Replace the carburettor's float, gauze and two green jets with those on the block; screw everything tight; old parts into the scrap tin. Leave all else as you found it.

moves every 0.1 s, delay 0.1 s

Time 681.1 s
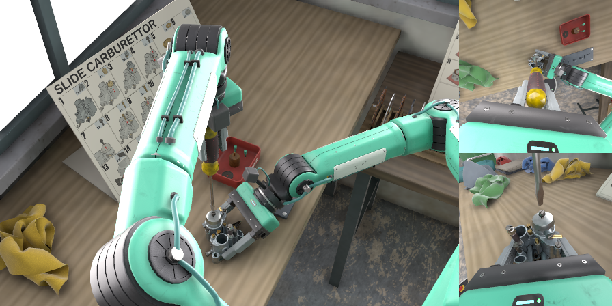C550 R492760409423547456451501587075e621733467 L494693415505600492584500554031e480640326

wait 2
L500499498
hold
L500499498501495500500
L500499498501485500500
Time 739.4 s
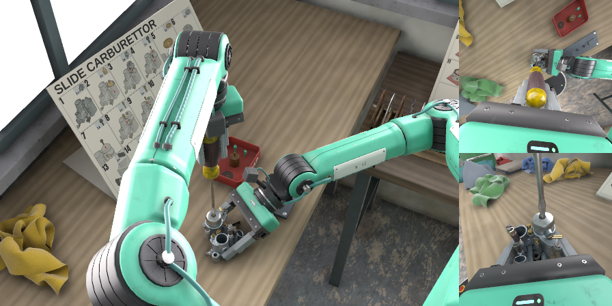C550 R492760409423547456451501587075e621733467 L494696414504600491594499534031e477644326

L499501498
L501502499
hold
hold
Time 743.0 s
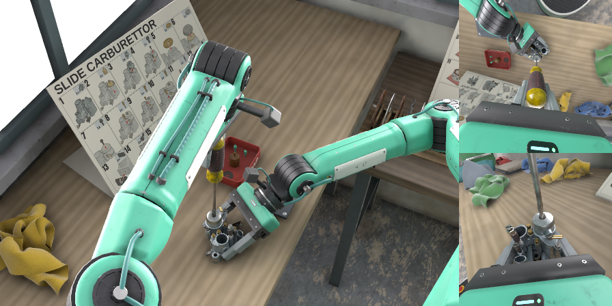C550 R492760409423547457451501587075e621733467 L493696415489599507448501415031e467656325

L501500497498505499500
L501500498498505499500
L501500498497505499500
L501500497498505499500
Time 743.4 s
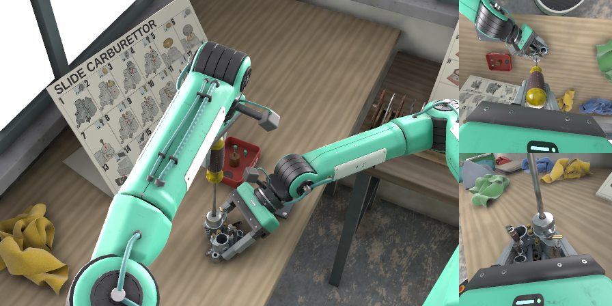C550 R492760409423547457451501587075e621733467 L493696416490599508442501418031e467657325

R500499499500500500500 L500499498500500500500
hold
hold
hold
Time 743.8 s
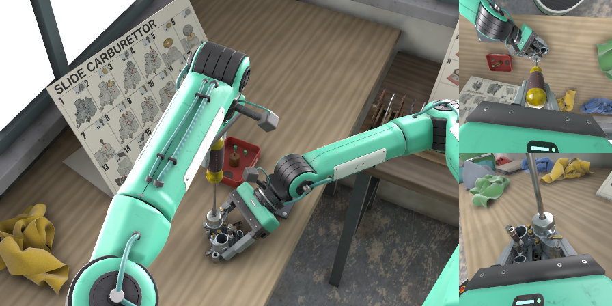C550 R492760409423547456451501587075e621733467 L493696416490599508442501418031e467657325

hold
L500499499
L499499500498497499500
L499498501497494499500
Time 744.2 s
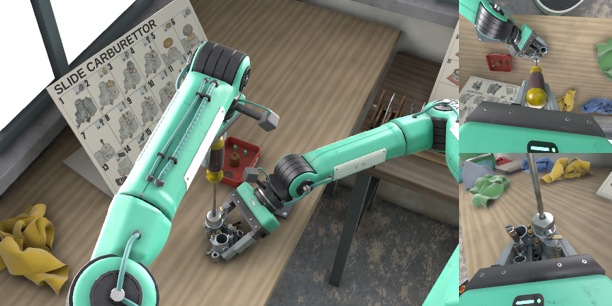C550 R492760409423547456451501587075e621733467 L493696416490599507444500417031e467657325

L499498501498493500500
L500498499499494500500
L500498498500496500500
hold
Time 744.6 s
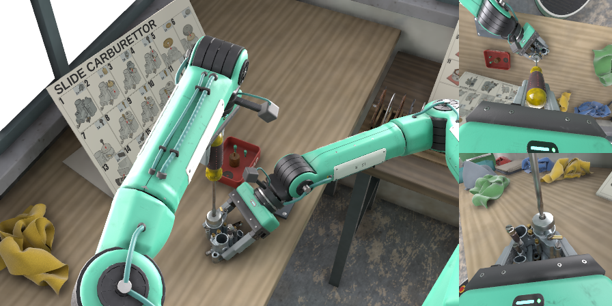C550 R492760409423547456451501587075e621733467 L492696417490599505451499413031e468657327

hold
L501499498
R500499499501500500525 L501498498
R501497499 L501495498
R503495500 L500491498
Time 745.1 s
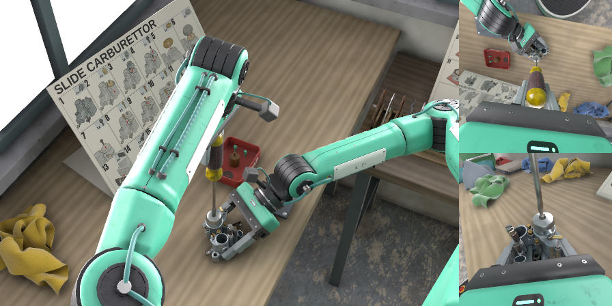C550 R492760409423547456451501587090e621733467 L492696417490599505451499413031e469656327

R503494500 L500484498
R503494500 L499476496
R503494500 L492469488e502486491
R504493500 L486465480500499500500e499484484
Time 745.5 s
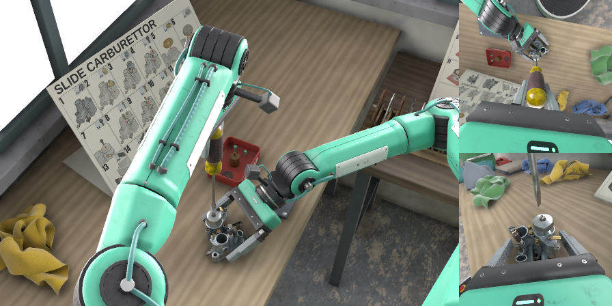C550 R493758410423547457451501587100e623731468 L492688416490599504451499413031e470652325

R503492499500501500500 L484467476499493499500e500483483
R503492500 L486475476497487499500e505479484
R504491501 L491485481495484499500e507482491
R505490501 L496492485495483499500e508485495
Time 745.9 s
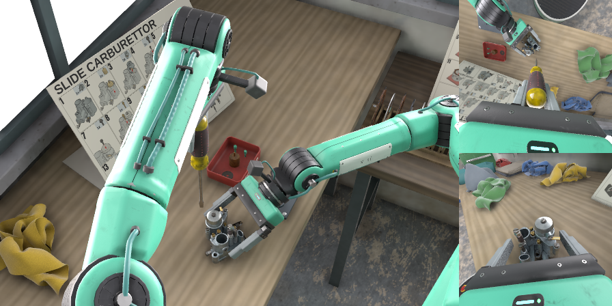C550 R495755410423547457452501588100e624730468 L485676406491600500463497407031e471644318

R504490501 L498497488495482499500e509486498
R504488501 L498499489495482499500e508491500
R504486501 L499501490495482499500e504497503
R505486501 L500501490495482499500e502500503
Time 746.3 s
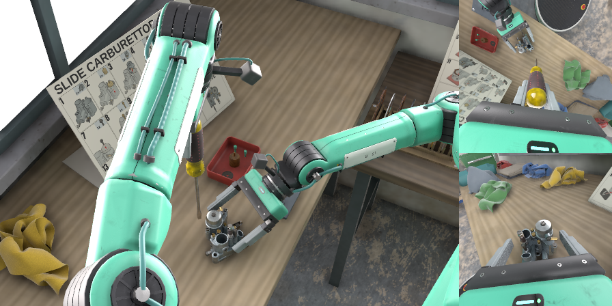C550 R497750412423547457452501588100e626727469 L484675402494599491489490401031e474639317

R506484502 L500502490495482499500e502500503
R506483502 L500502491495482499500e501501503
R505481502 L501501491495482498500e501501504
R505481501 L501501491495483498500
